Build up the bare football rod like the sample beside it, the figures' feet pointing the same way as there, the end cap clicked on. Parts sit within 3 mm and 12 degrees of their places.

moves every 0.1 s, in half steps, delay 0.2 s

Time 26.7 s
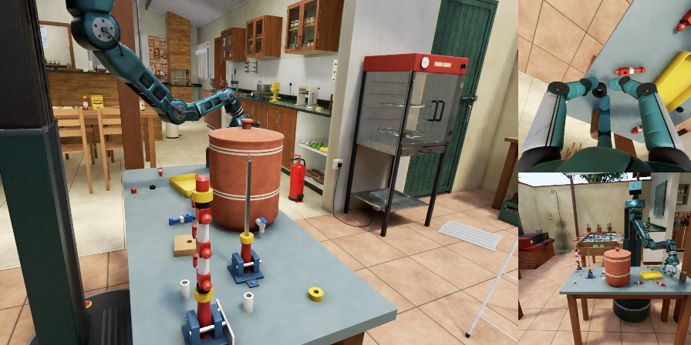C517 R481571590500600495411498454021t500480652i513508651m481511652e423528537

R549426426497528497500t500504499i500500501m505497498
R544432420497530497500t500503499i502501501m503498499
R542436413497534495500t500502499
R539442409497536495500i503501500m502499499
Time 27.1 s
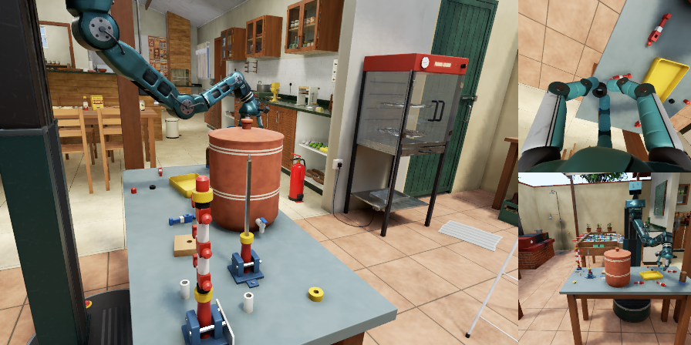C517 R492555575501600493404499472019t500480652i511506651m481511652e430524535

R536446404497538495500t500502499
R532450401497540495500i502501501m501499500
R529454398499542494500t500503499i500500501m503498499
R526460395499542494500t500504498i497498499m506497497
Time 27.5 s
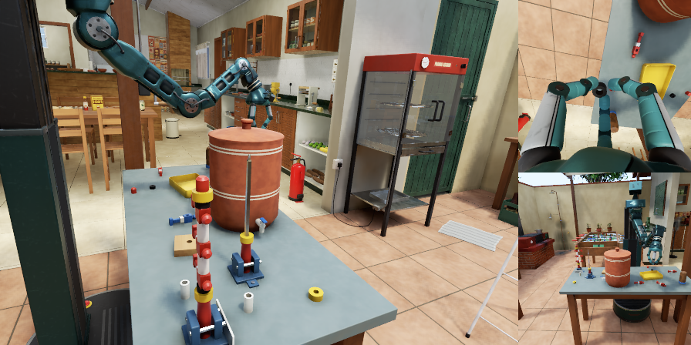C517 R501542554502600491400502501022t500480652i514508651m481511652e436522529

R522464392499542494500t500504499i497498499m506497498
R520466392499544494500t500503499i499499499m504497498
R518468391501544494500m503498499
R516470391501542494500i502501500
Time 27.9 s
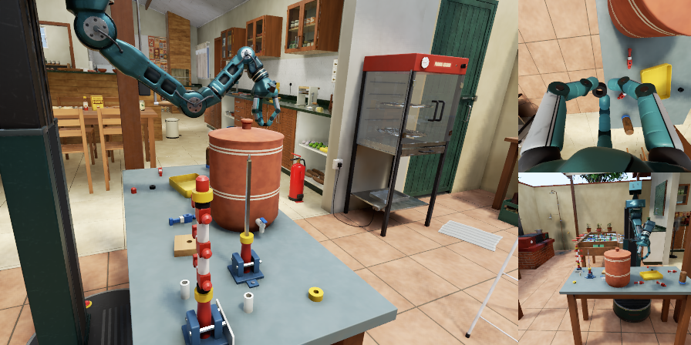C517 R505535534504600491404506528020t500480652i512507651m481511652e441521521

R515472388501542494500t500502499i502501501m502499499
R511474387501542494500i502501501
R507478386503540495500
R503480387503538497500t500503499m503498499
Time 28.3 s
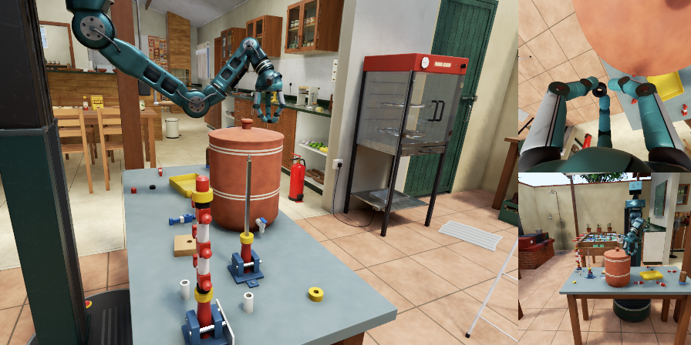C517 R508529512505599492417509556021t500480652i513508651m481511652e446519511

R501482385503536497500i499499500m504498499
R497484384503534497500t500504499
R493488385502532499500t500503499
R489490386502530499500
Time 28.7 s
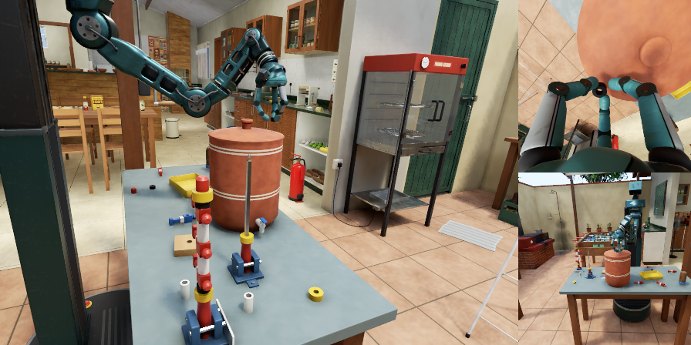C517 R509525488506600493436509576021t500480652i514508651m481511652e450518499

R485494385504528501500t500502499i501501500m503498499
R480496386504526501500m502499499
R476500387504524501500t500501499
R474504387504522501500i501501500
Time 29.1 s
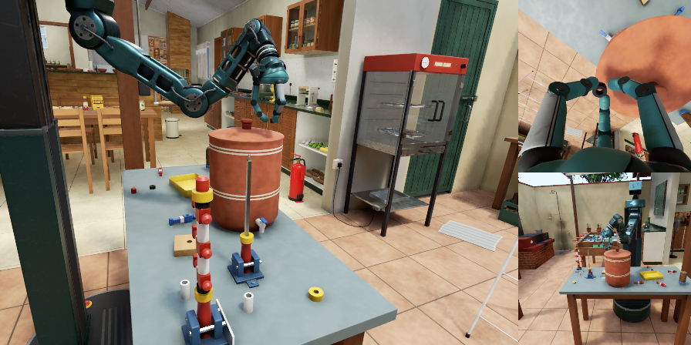C517 R506523465505600495453507588021t500480653i513508651m481511653e451516485

R472506388503522503500
R469506390503520503500t500504499i498499499m504497498
R469506390501520502500t500506498i496498498m506496497
R469506390501520502500i495497498m507496497
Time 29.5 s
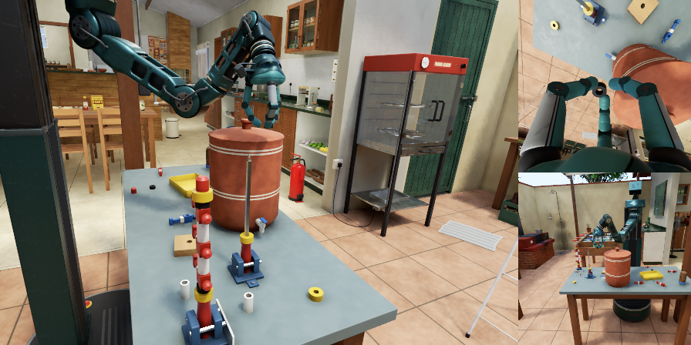C517 R501524441503600497468504595023t500479652i514508651m481511652e449514470

R470506396503518503500i497498499
R473506407503516503500i499500500m506497498
R480504431501512502500t500504499i501501501m504497499
R488502456500508500500t500503499i502501501m503498499
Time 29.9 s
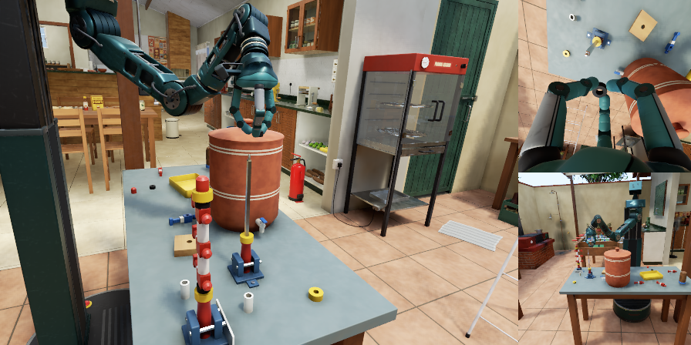C517 R494526419501600500480500598018t500480652i510506649m482511652e446511458

R495500480t500502500i503502502m503498499
R499500494498502500500i503502501m502498499
Rt500502499m502499499
Rt500502499i502501501
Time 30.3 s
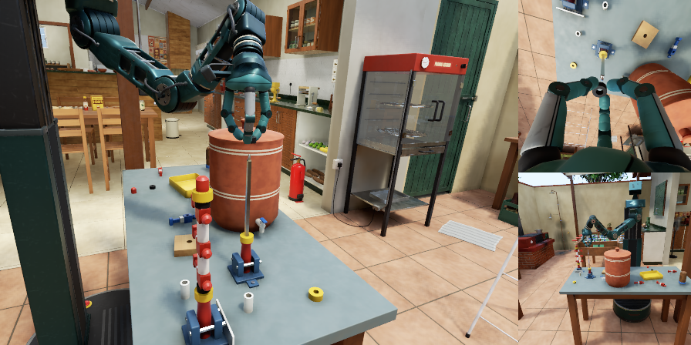C517 R492526411500600500485500599020t500480653i512507651m481511652e445509454

Rm501499499
Rt500501499
Ri501501500
hold
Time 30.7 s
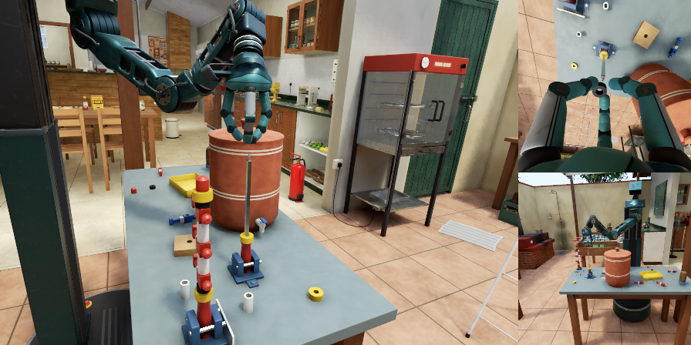C517 R492526411500600500486500599023t500480653i514508652m481511652e445510454

Rt500502499i500500499m503498499
Rt500505498i496498498m505497498
R498502500t500506498i494497498m507496497
R497514503502500500500i495497498
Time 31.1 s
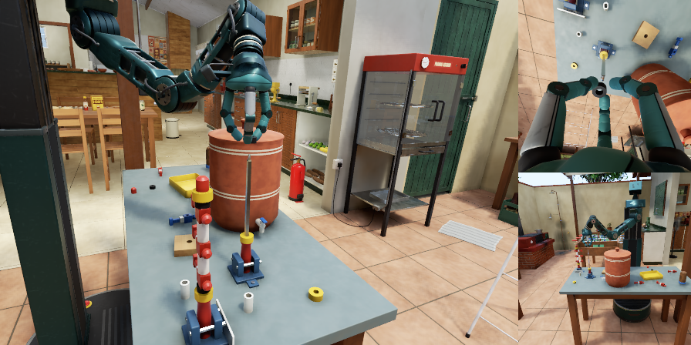C517 R492526411500600500486500599022t500480652i514508651m481511652e445510454

R494530507m507496497
R497538505t500504499i500500499m506496498
R499538504500502500500t500503499i502501501m504497498
R500530500t500503499i503502502m503498499
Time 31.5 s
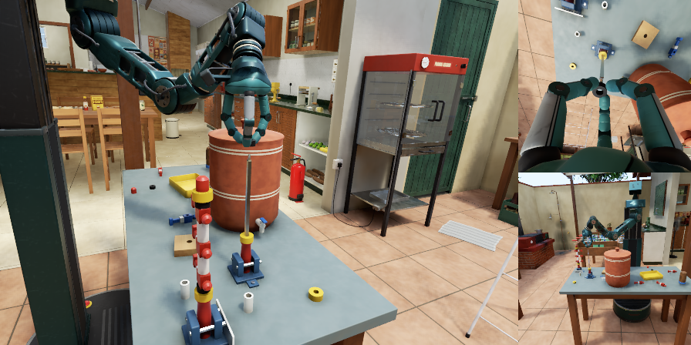C517 R492530412500600500486500599018t500481652i510506649m482511652e443513455

R498524500t500502499i503502502m502499499
R498520500i503502501
R500520500499500498500m501499500
R500524500495500488500t500502500i502501501
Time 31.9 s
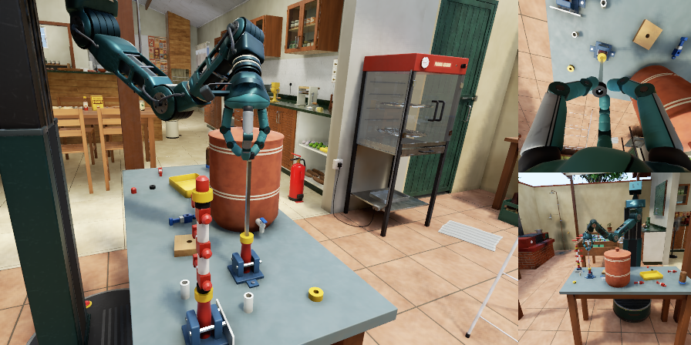C517 R491536412500600500487500599021t500480653i512507651m481511652e442516456

R498532501491500477500t500502499i500500501m503498499
R493540502489500470500i499500500
R493544502486500466500t500502499m503498499
R495548503484500463500i501500500m502499499
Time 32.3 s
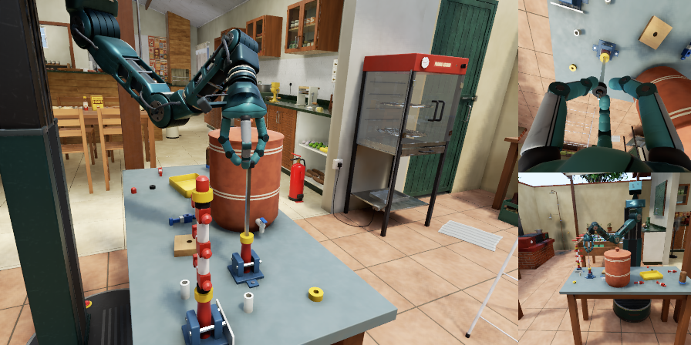C517 R492542412510599496487505599022t500480653i514508652m481511653e435526459

R495550503484500463500t500501500
R495550503486500464500
R496550501486500466500
R496558501490500473500
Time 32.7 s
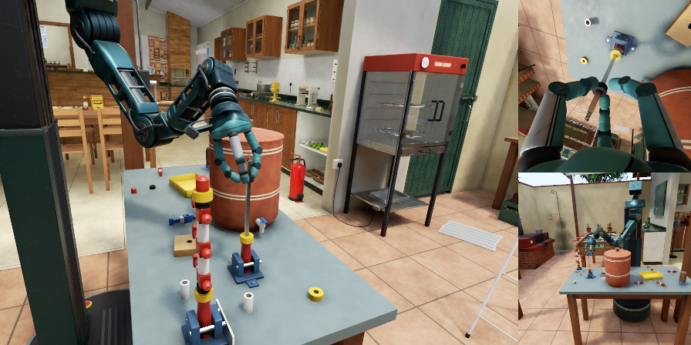C517 R491552412535593486490519598022t500480653i514508652m481511652e421540467

R498570501494500484500
R498586501498500493500
R500594500499500498500m501499500
R500580500
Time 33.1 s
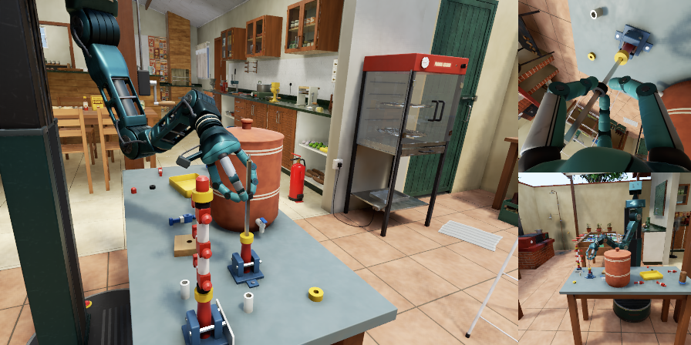C517 R491564412550585480494526596022t500480653i515508652m481511652e409548473

R500556500
R500534500i501501500
R500524502t500501500
R500512500t500501500i500500501m501500500
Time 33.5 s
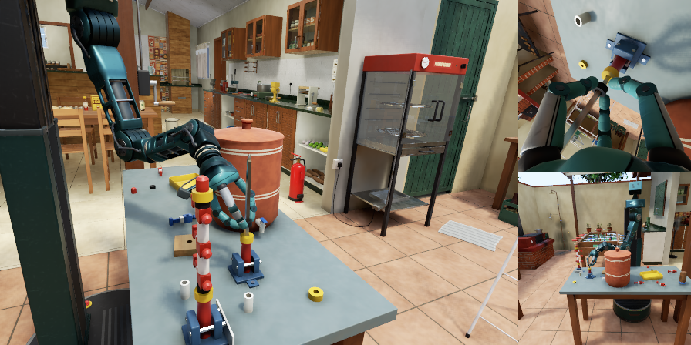C517 R491579412550584480494527596023t500480653i515508652m481511653e406549475

Rt500499500i499500500m499500500
R500500500t500498500i501500500m499501500
Rt500497500i502501500m498501500
Rt500497500i503502500m497502500
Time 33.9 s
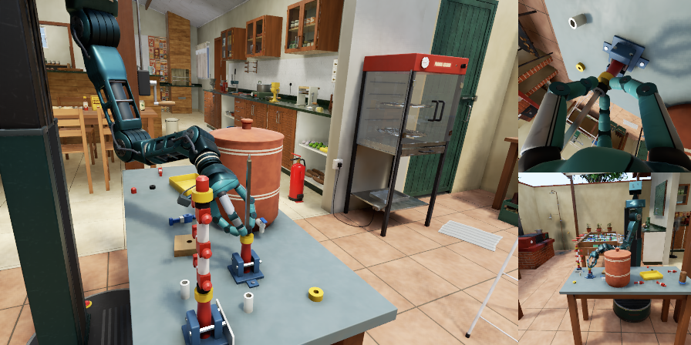C517 R491581412550584480494527596024t500479653i515509652m480511653e406549475

Rt500495500i506504500m496502500
Rm498501499
Ri505503500
hold
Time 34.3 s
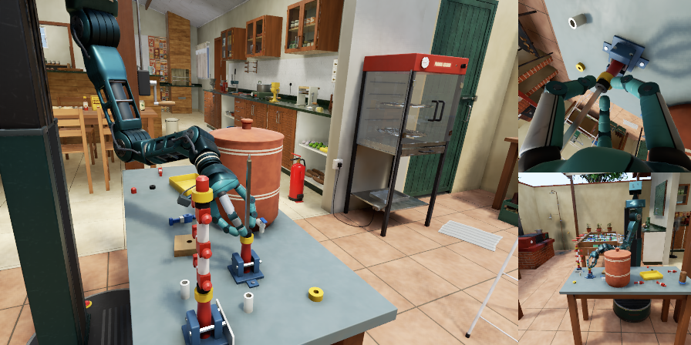C517 R491581412550584480494527596034t500474653i520512652m477513653e406549475

Rt500500499
hold
Rm500500501
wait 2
R486490505t500499501i501501501m499500500
R473482510t500499500i501501500
R461476515t500499500
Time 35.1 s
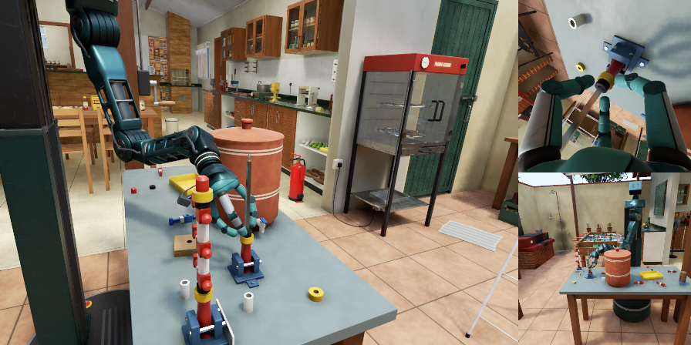C517 R491581412550584480494527596037t500473652i523513652m477513653e405550475

R459474517
R466478514
R477486509
R491492504498500500500
